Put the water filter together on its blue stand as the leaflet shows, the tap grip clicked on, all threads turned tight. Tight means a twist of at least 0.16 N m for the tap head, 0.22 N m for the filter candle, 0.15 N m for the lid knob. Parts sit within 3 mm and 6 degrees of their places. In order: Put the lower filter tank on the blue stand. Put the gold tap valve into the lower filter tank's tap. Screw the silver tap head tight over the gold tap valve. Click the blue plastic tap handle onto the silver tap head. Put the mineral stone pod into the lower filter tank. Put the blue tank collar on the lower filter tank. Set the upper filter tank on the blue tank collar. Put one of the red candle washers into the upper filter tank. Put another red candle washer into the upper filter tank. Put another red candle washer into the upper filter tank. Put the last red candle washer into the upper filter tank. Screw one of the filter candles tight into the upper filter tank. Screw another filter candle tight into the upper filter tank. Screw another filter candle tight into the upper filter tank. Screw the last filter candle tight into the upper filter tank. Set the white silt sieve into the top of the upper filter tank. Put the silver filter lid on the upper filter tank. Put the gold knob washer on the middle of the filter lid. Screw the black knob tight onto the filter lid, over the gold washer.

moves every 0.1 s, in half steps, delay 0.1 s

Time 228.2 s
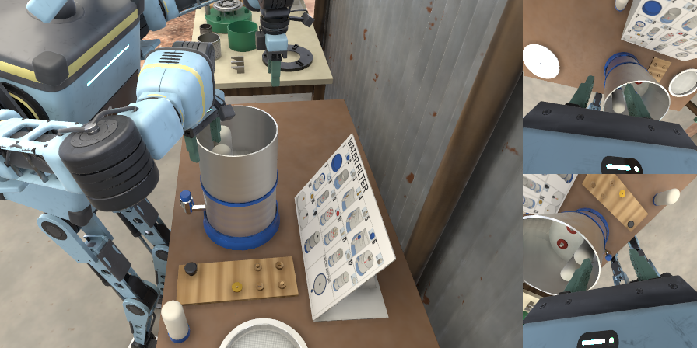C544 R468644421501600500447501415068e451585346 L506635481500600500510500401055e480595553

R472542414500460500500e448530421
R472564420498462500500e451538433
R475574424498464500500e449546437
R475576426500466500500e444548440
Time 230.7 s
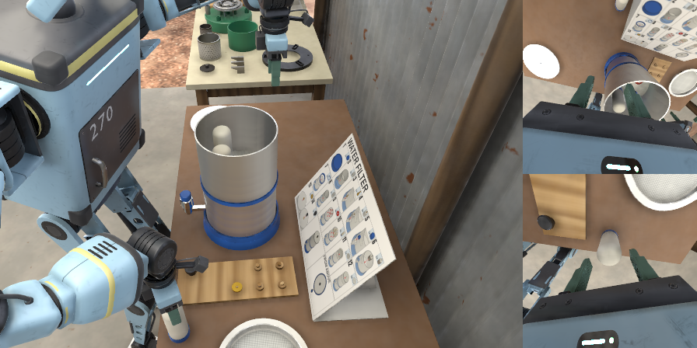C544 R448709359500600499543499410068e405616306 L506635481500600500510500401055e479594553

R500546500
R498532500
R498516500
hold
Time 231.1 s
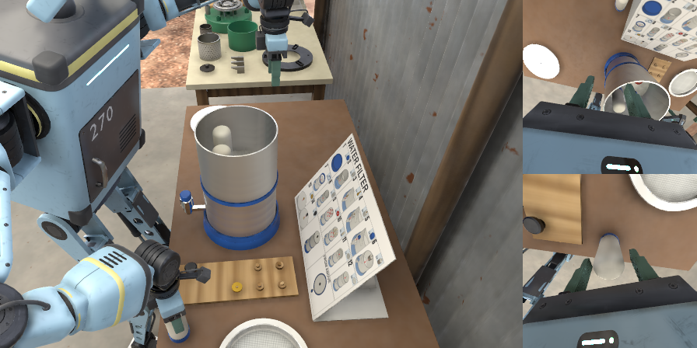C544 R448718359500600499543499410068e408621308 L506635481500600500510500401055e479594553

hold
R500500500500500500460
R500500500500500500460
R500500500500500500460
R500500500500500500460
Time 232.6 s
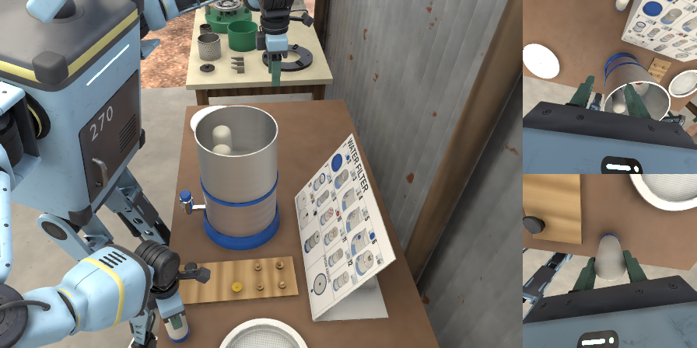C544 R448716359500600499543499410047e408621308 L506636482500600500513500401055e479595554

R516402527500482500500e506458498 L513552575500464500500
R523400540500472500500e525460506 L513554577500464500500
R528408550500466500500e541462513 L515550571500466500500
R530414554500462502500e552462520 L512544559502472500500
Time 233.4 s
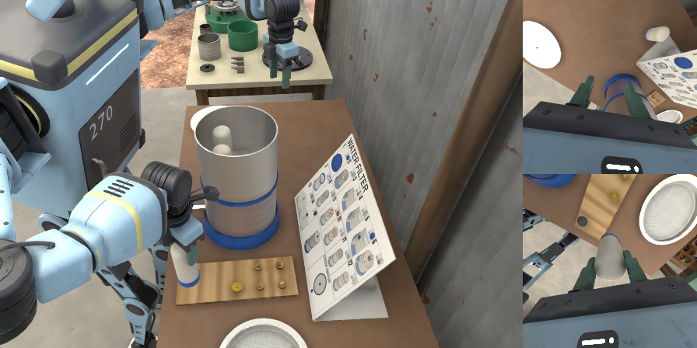C544 R457677377500600499576499435047e420603312 L511653507500600500550500414055e466603570

R532412554502464500500e547452539 L500500500
R532410554500464500500e545452541
R530412554500462500500e541452543
R530414556500462500500
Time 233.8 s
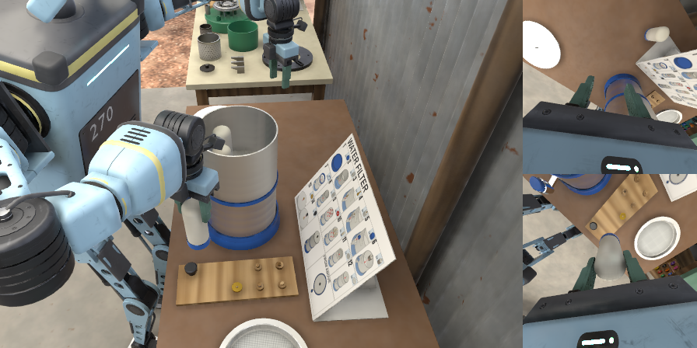C544 R464657389500600500591500459047e431592320 L511653507500600500550500413055e466603570

R532412554500462500500
R532412554500462500500
R532414556502462498500
R532418558502462498500
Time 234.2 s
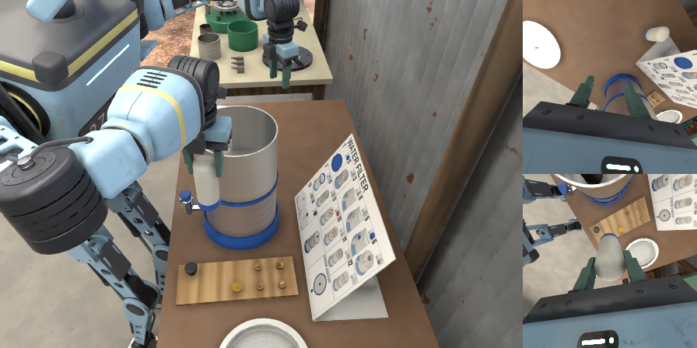C544 R471638401500600500599500488047e439583331 L511653507500600500550500413055e466603570

R534426562500460500500e533464564
R539450569500454500500e537476570
R543474575500448500500e541492575
R544494577500446500500e541506575
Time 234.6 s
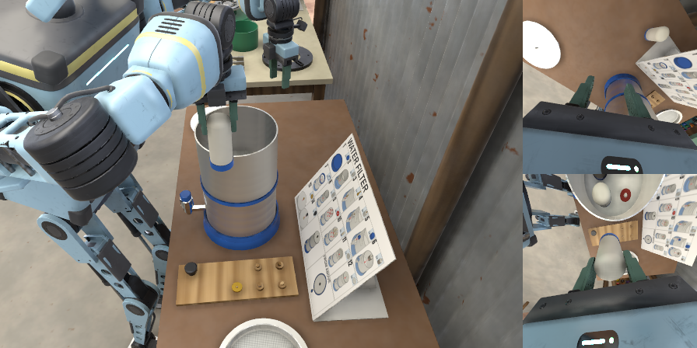C544 R478623415500600500598500519047e447576345 L511653506500600500550500413055e466603570

R544498579502446498500
R544500577502446498500
R541510575500448498500
R532542560500458498500
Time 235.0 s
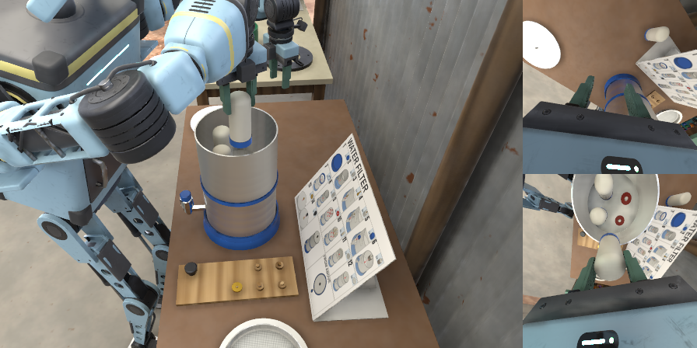C544 R488622432500600500582500557047e456578363 L511653507500600500550500413055e466603570

R523576540500472500500
R511592517500486500500
R502588504
R498576498
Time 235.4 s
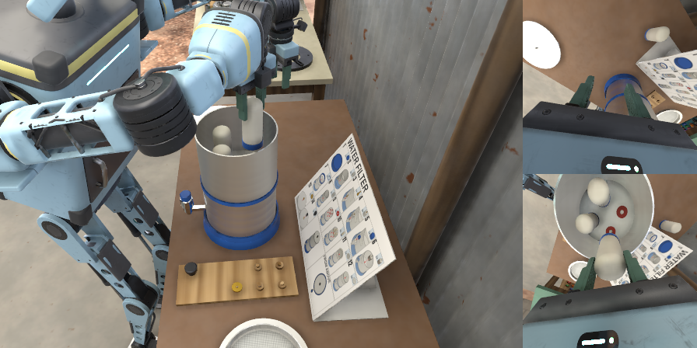C544 R493636441500600499567501574047e460586372 L511653507500600500550500413055e466603570

R498560500
R500544500
R500530500
hold
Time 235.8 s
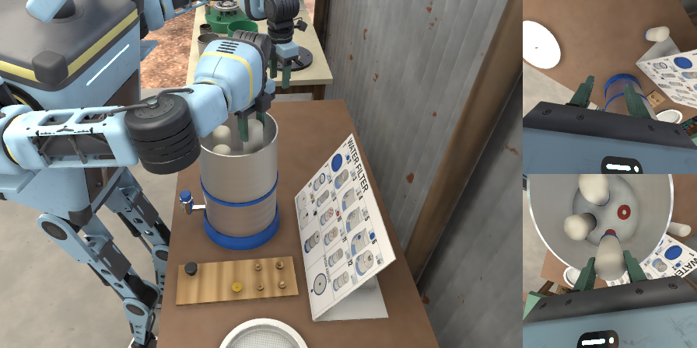C544 R493650441500600500567500574047e462594371 L511653507500600500550500413055e466603570

R498502500
hold
hold
hold
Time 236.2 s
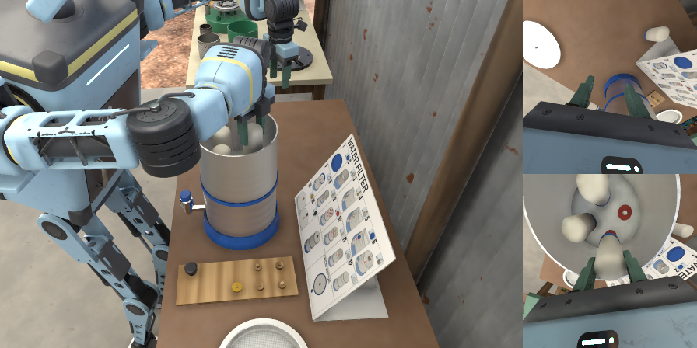C544 R493652441500600500567500574047e462595371 L511653507500600500550500413055e466603570

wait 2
R502520500
R502542502e502516502
R502552502e502522502
R502544502e502522502
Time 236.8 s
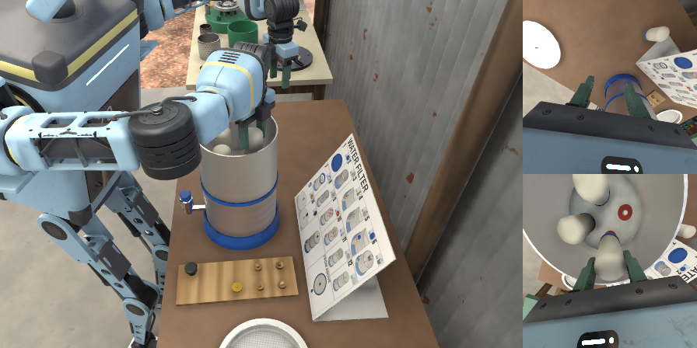C544 R493657441500600500567500574047e462597372 L511653507500600500550500413055e466603570

R500532500e502516500
R498520500e500510500
R498514500e500508500
R500514500e500506500
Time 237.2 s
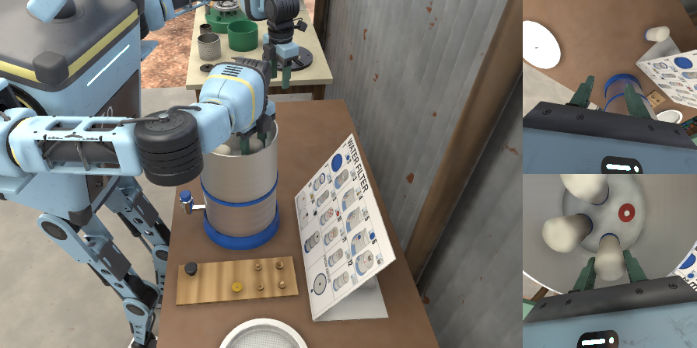C544 R494664442500600500567500574047e462601372 L511653507500600500550500413055e466603570

R500514500
R500506502502500500500
R500504500
hold
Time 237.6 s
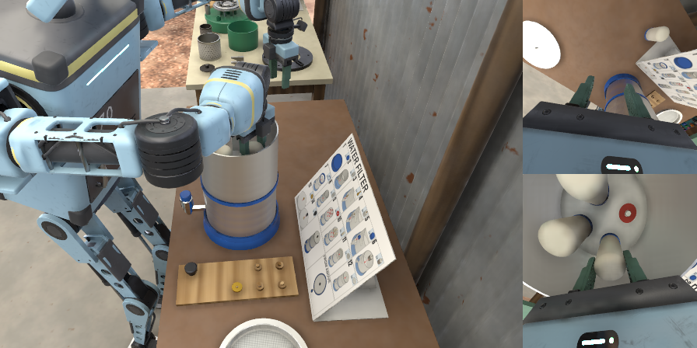C544 R494666442501600500567500574047e462602372 L511653506500600500550500413055e466603570

hold
hold
R500504500500546502500
R502504500500590502500
R502504500500606502500
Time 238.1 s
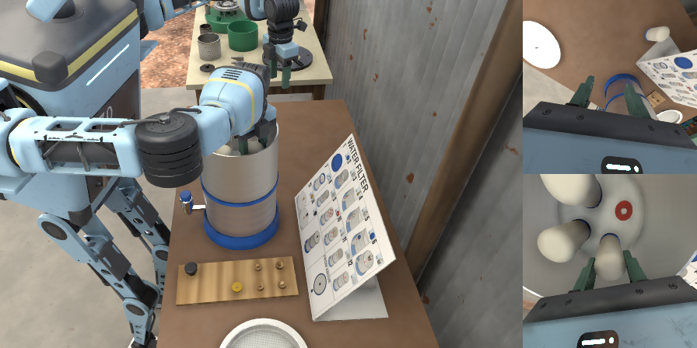C544 R494666442501600500582500557047e463602372 L511653507500600500550500413055e466603570

R502504500500610502500
R502504500500610502500
R502504498500610502500
R502504498500610502500
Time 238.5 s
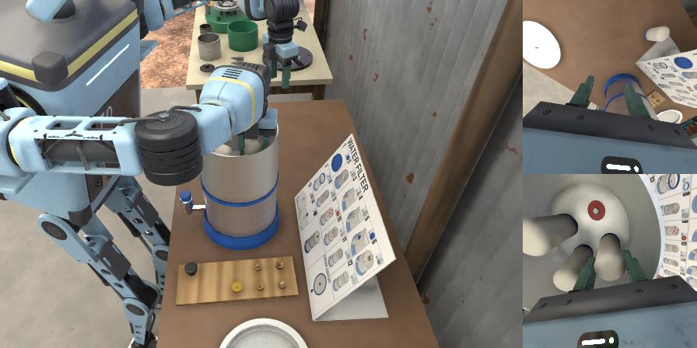C544 R494666442501600499598499480047e463601372 L511653507500600500550500413055e466603570

R502504498500610502500e500492500
R500504496502610502500
R500504496502610502500
R500504496502610502500
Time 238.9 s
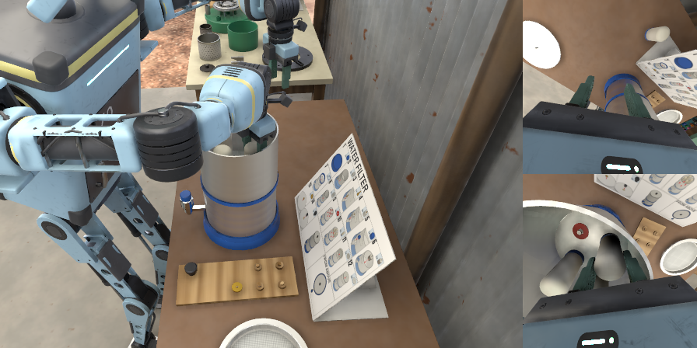C544 R494666441501600499552499415047e463599373 L511653507500600500550500413055e466603570

R498504496502610502500
R498504496502610502500
R498504496502610502500e498490500
R496504498502610502500
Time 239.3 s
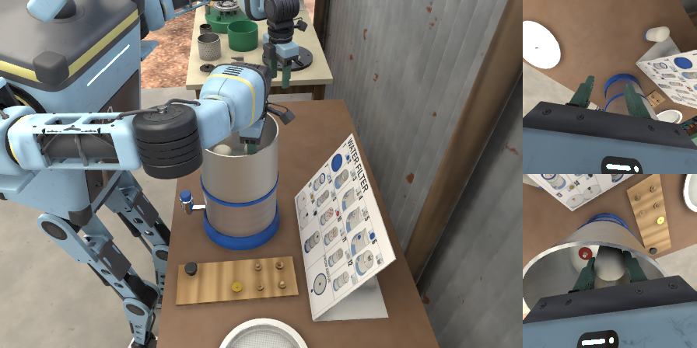C544 R494667441501600499484499401047e462598373 L511653507500600500550500413055e466603570

R496504498502610502500
R496504498502610502500
R496504498502610502500
R496504500502608502500
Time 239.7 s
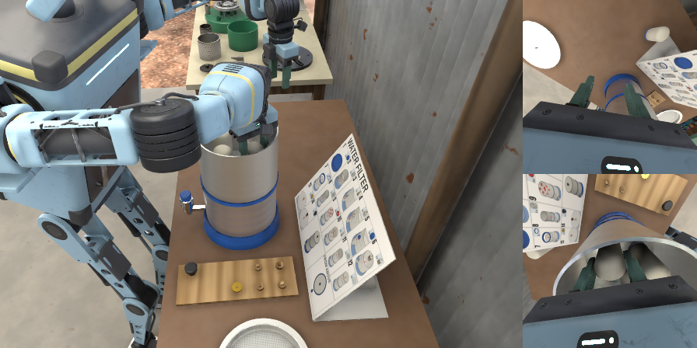C544 R494667441501600499412500453047e462595373 L511653507500600500550500413055e466603570

R496504500502602502500
R496504500502564502500
R496504500502524502500
hold
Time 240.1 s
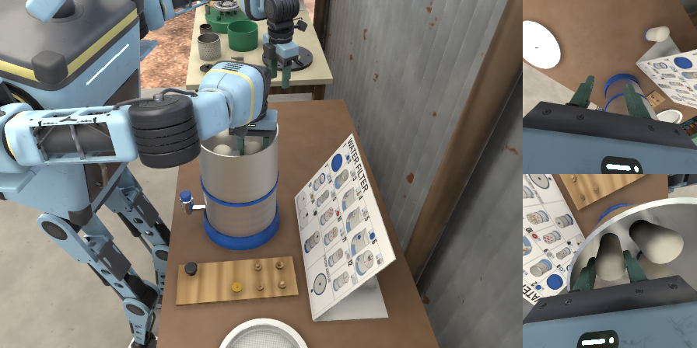C544 R494667441501600499400501510047e462593374 L511653507500600500550500413055e466603570

hold
R496506500502500502510
R498506500502500502507
hold
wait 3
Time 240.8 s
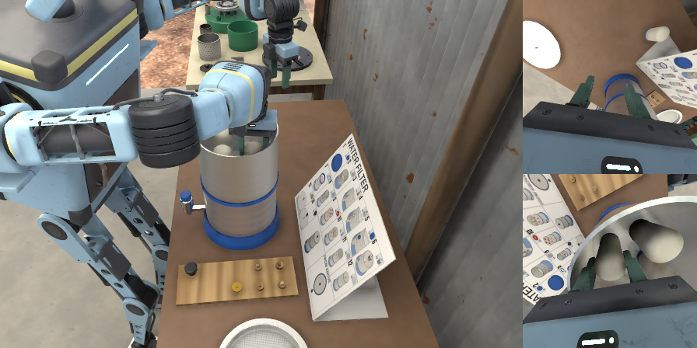C544 R494667441501600499401501510048e462593374 L511653507500600500550500413055e466603570

R498502500
hold
R500500500500492500500
R500500500500454500500
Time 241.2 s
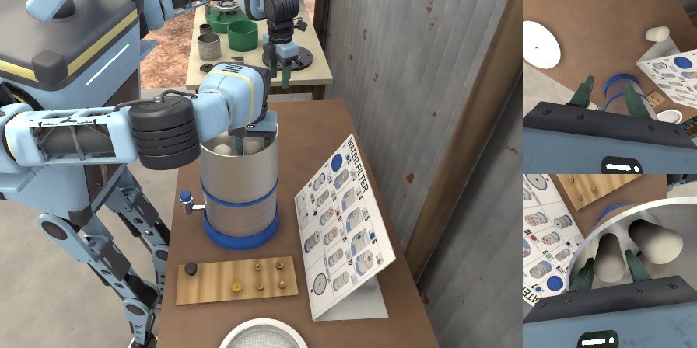C544 R493667441500600500400500510054e462594373 L511653507500600500550500413055e466603570

R502500500500412500500
R502500500502392498500
R500500500502388498500
R500500500500386500500
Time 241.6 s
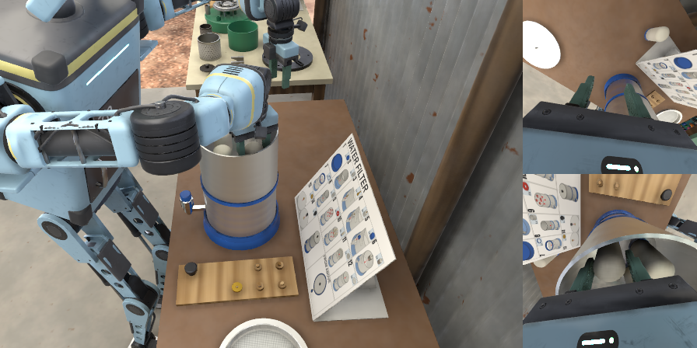C544 R494667441500600500415501447054e462596373 L511653507500600500550500413055e466603570

R502500502500386500500e502504502
R502500502500386500500
R500500502500386498500
R500500502502388498500
